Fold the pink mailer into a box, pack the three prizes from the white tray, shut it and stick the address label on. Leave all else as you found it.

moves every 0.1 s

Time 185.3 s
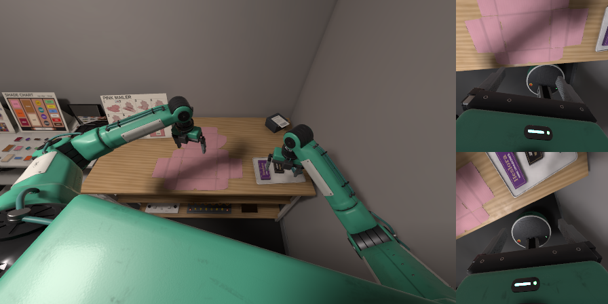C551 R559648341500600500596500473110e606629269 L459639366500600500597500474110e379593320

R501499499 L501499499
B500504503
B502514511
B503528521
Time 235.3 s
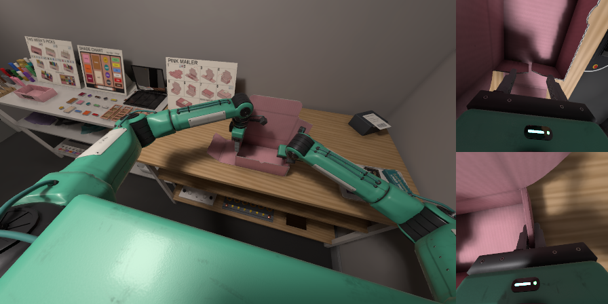C551 R572653364514590542597497474011e629606275 L513641375500600500473500404066e425590346

R501513501498500495500 L501507498
R501517501 L502502498500499500500
R501520500 L500489497500496500500
R501521500498500497500 L494477497500491500497
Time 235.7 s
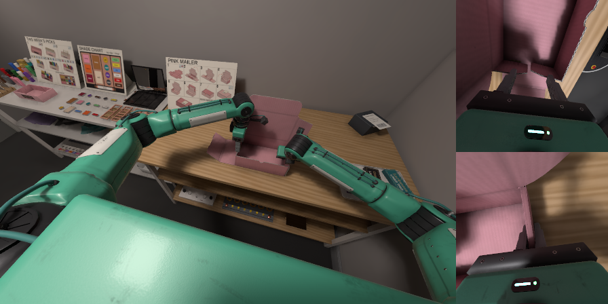C551 R572654365515590542597496474011e628606275 L514639374500600499475499403066e426590346

R502522499 L483481502499481499497
R502525499 L474495506498472499500
R502526499 L470503509497468499500
R502527500 L471504510497467498500
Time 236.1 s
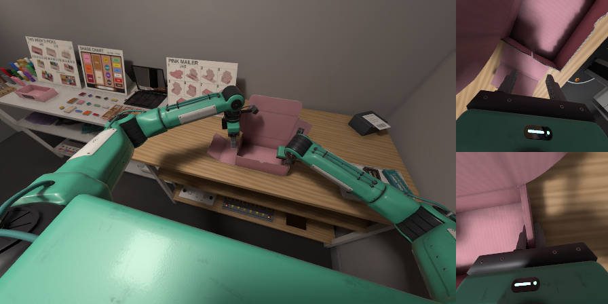C551 R572656365515590541597496475011e628607276 L504634376503600497513497401063e418590344

R502527500 L471504509497468498500
R503526500 L470504509497467499496
L471504510496467499500e475501490
L473504510497468498500
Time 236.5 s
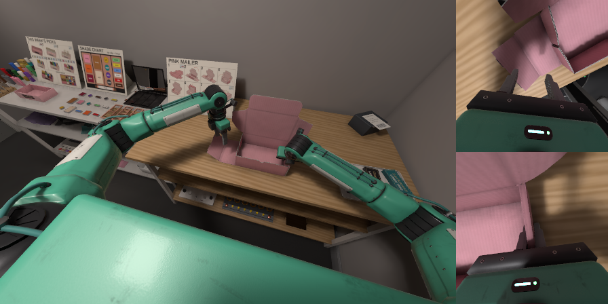C551 R573656365514591540597496475011e628607276 L491636380507600495559492420059e407592340

L476507510497468498500
L481511510497468499497
L490520510497469499500
L498527510497472499500
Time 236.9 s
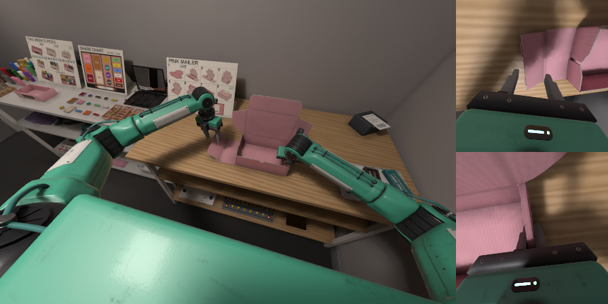C551 R573656365514591540597496475011e629607276 L483641384512599496590487458056e400595335

L504529506498482499500
L505527503500492500500
L504518501
L502509500500499500500
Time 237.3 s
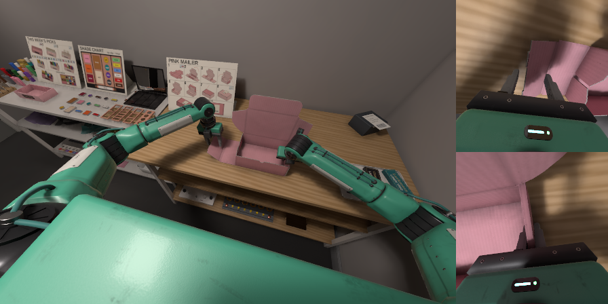C551 R573656365514591540597496475011e628607276 L484652385513599497596486474056e402600334

hold
L501501501
hold
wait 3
L501501502
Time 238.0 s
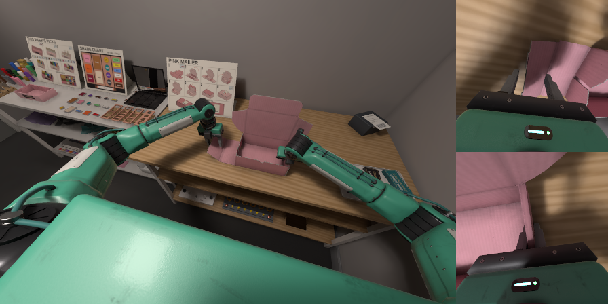C551 R573656365514591540597496475011e628607276 L484653385513599497596486475056e402601333

L501501503
L501501502
L501501501
hold
hold
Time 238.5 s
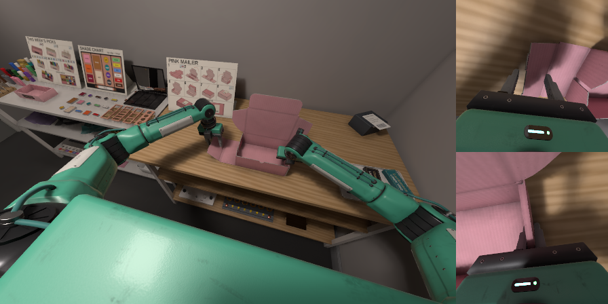C551 R573656365514591539597496475011e628607276 L484653386513599497596486475056e402601334

R503521501 L508498499
R503517501 L514495498500501500490
R503514501 L514490497
R503511501 L511487497500500500480
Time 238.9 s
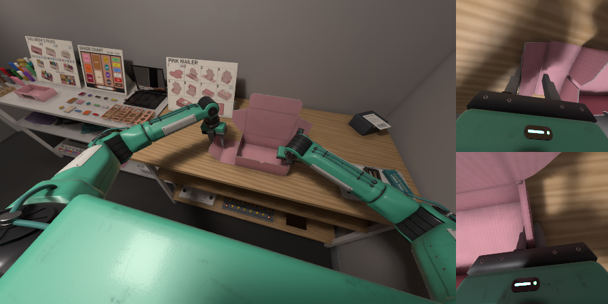C551 R572656364514591539597496475011e628607275 L488649384513599497596486474036e405600334

R502510501 L511488497
L512491497500500500479
L509492497
L506495498
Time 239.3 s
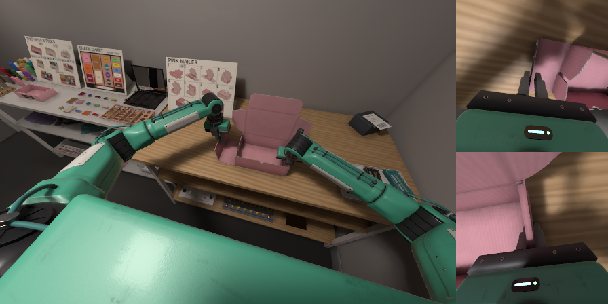C551 R572656364514591539597496475011e628607275 L492645383513599497596486474012e407600336

hold
hold
L500501500499500500488
hold
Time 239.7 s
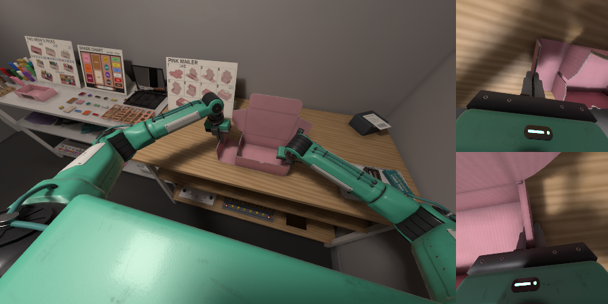C551 R572656364514591539597496475011e628607275 L493645383513599496596486474003e407599336

L502498499
L503489499e501493504
L505478498
L511471497
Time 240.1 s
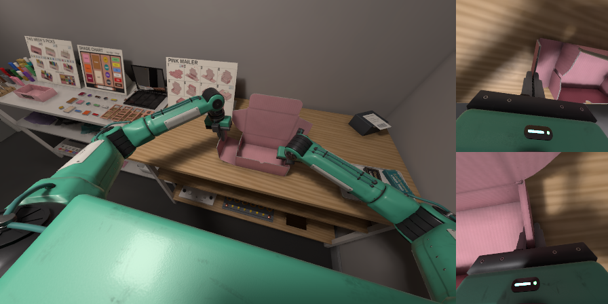C551 R572656364514591539597496475011e628607275 L494639382513599496596486474002e408597337

L516469496
L523471494
L526476493
L530481492
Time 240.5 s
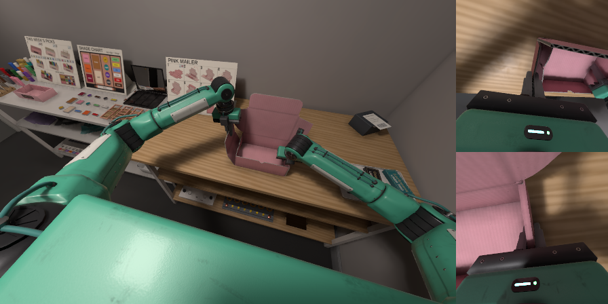C551 R572656364514591539597496475011e628607275 L504628379513599496596486474002e415594341

L528487492500501500518
L512491496
L493494502500500498500
L473498508501499492500
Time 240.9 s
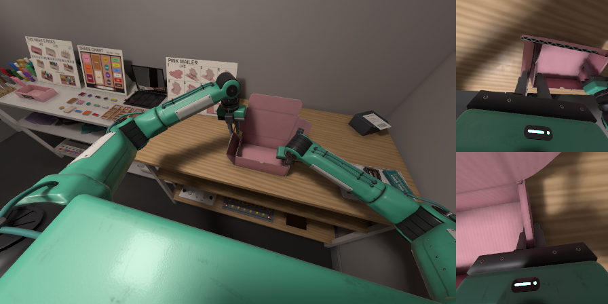C551 R572656364514591539597496475010e628607275 L507624379516599497595484474020e419593343

L459501513503499485500
L453504515503498482500e441507473
L455508515503497482500
L465519513503497483500
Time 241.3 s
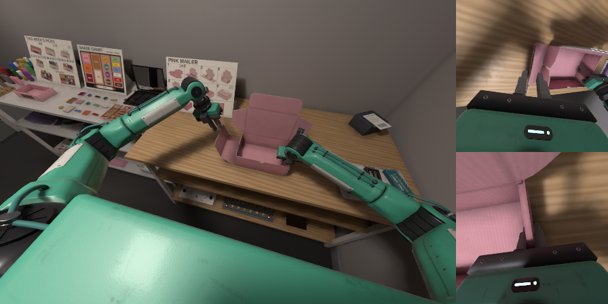C551 R572656364514591539597496475010e629607275 L488626385540591503589461476020e396595332

L477529509503497483506
L497532503503495483500
L516530498504494484518
L530523495504495485500
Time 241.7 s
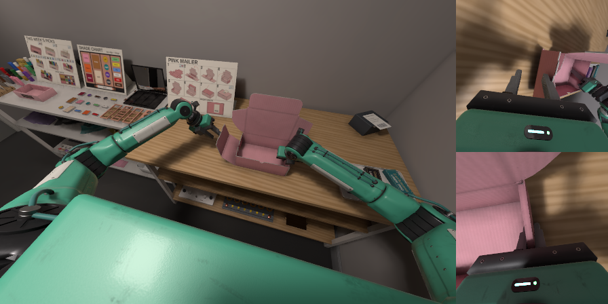C551 R572656364514591539597496475011e629607275 L489640386561578511579442479044e386604320

L536516493504494485521
L542506491504494487500
L545499489504494490515
L541493490505495496500
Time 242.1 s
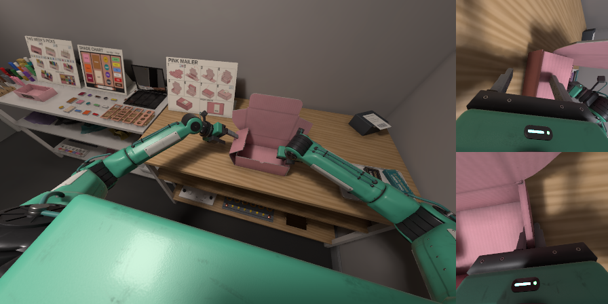C551 R572656364514591539597496475011e628607275 L506641383573565521569430482080e392615316

L534491492506496504488
L529493493506498511500
L524497494505500516482
L520503494505500518500
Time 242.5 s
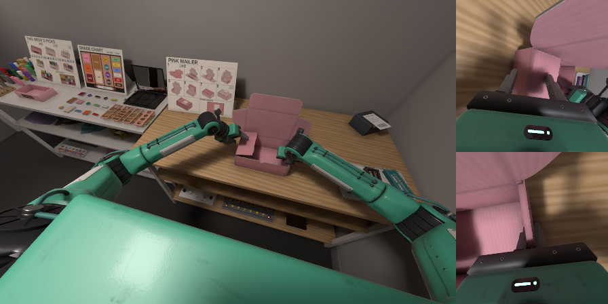C551 R572656364514591539597496475011e628607275 L518639380559575529580445478062e403616322

L517506495505500518500
L511510497505500518500
L506514498505500518500e524493515
L504519499504500518500
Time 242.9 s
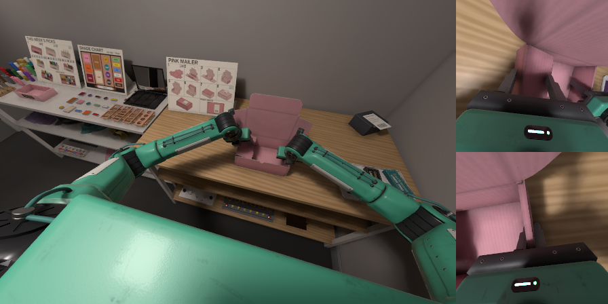C551 R572656364514591539597496475011e628607275 L521643379537586536592471475062e414614329

L502522500504501517495
L498521501504501516500
L495519501503500515485
L491515502502500512500
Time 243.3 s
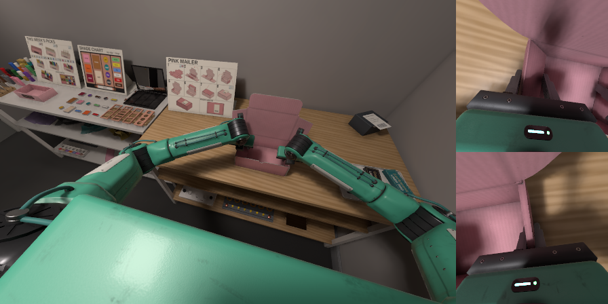C551 R572656364514591539597496475011e628607275 L520650380515590542596495474044e422612333

L492512501501501507490
L491507503501500505480
L492505503501500504500
hold
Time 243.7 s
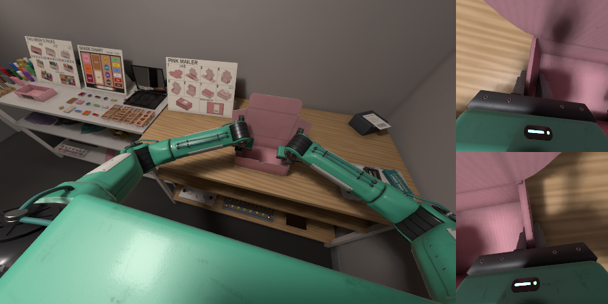C551 R572656364514591539597496475011e628607275 L517652380510590543596502473025e422612333

hold
L497503501500500501490
L497503501500500501490
L499503500500500501491
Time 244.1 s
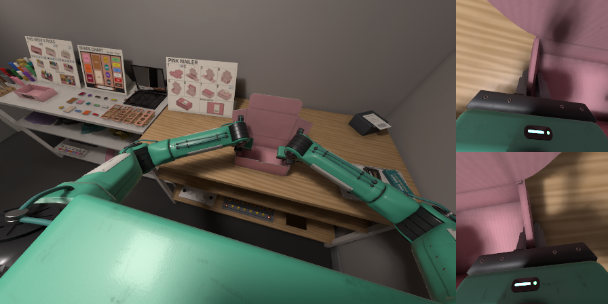C551 R572656364514591539597496475011e628607275 L516653380510590543596502474015e422612333

hold
hold
L501502500
L501502500500500502496
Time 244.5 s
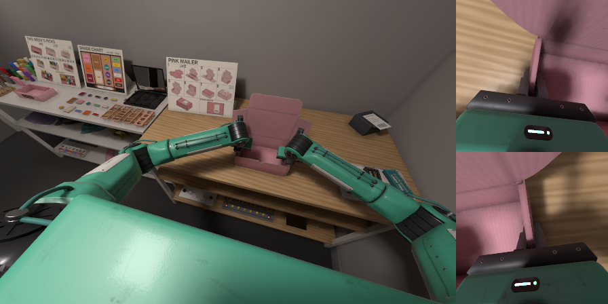C551 R572656364514591539597496475011e628607275 L516653381510590543596502474012e422612333

L501502500500500502504
hold
hold
hold
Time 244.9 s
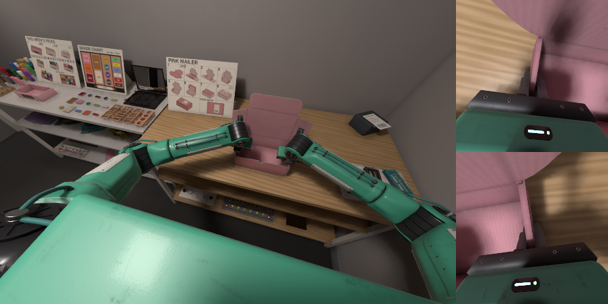C551 R572656364514591539597496475011e628607275 L516653381510590543596502474011e422612333

hold
L502505499500500502500
L502509499500500503500
L502513499
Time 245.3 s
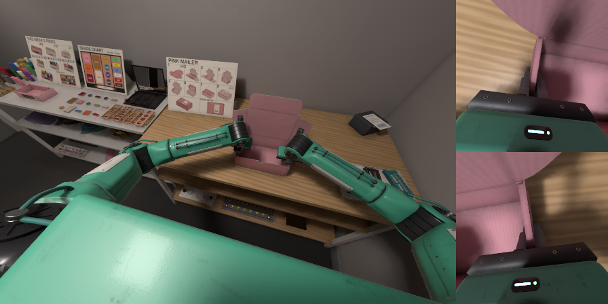C551 R573656364514591539597496475011e628607275 L516653381509590543596503474011e422612333

L502517499500500503500
L502520499
L501521499
L501522499
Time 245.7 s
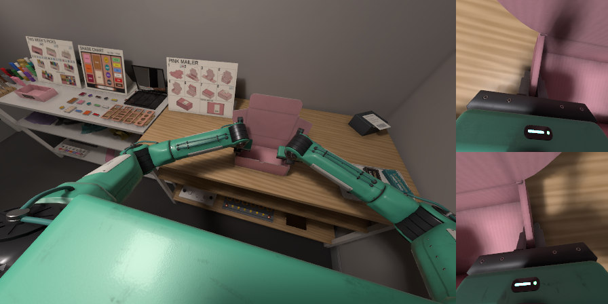C551 R573656365514591539597496475011e628607276 L516655381509590542596503474011e423613333

L501524500
L501525500e502505497
L501526501
hold
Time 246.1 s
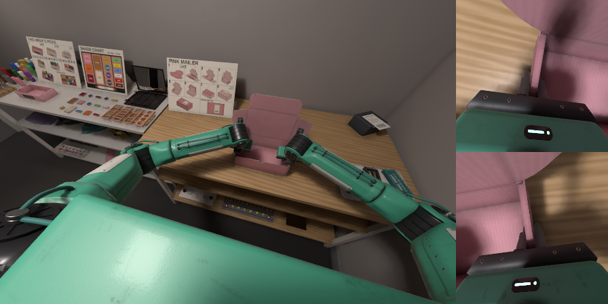C551 R573656365514591539597496475011e628607277 L516657381508591541597503474011e423613334

L501524501
hold
hold
hold
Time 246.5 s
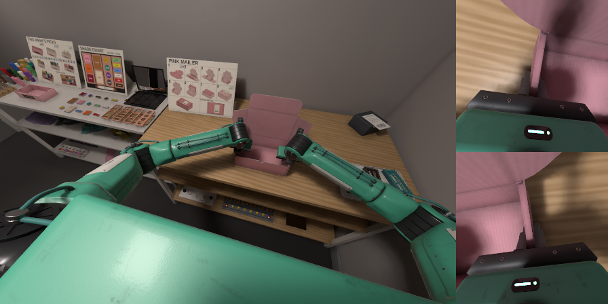C551 R573656365514591539597496475011e628607276 L516657381508591540596503474010e423613334

hold
R503505502 L502512501
R503501502502500496515 L503502501504500501516
R503498503 L504497501
